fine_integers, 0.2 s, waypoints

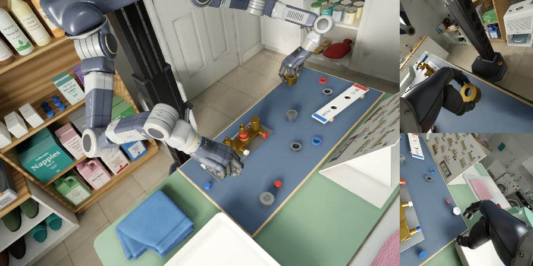R 542 -169 188, 0 0 -100, 82 57 0, 52, tips 15 13 124, 24 80 125, 6 80 126, -10 40 66, -21 39 60. L 355 416 69, 0 0 -100, 51 86 0, 42, tips 15 -18 124, 24 -75 125, 6 -74 125, -10 -41 59, -21 -40 54. Base. Camera 894 -388 780, -62 33 -71, 64 73 -22
54186,-16883,18850,-14515,-27820,8,5187,1535,1342,12421,2370,8021,12542,637,8036,12567,-968,4043,6626,-2143,3874,5961,35471,41646,6932,-8260,-30307,-27,4150,1466,-1808,12427,2424,-7519,12526,551,-7397,12504,-1007,-4113,5915,-2122,-3976,5353,0,0,0

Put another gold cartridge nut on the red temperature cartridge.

54184,-16932,18863,-14517,-27821,3,5206,1553,1290,12459,2366,8003,12541,635,8017,12563,-971,4052,6593,-2124,3866,5960,36283,36740,8455,-3552,-31199,-11,2671,1868,-5609,11126,2179,-5510,12005,532,-5526,11821,-1007,-4213,5615,-2122,-4076,5153,3,1,-1
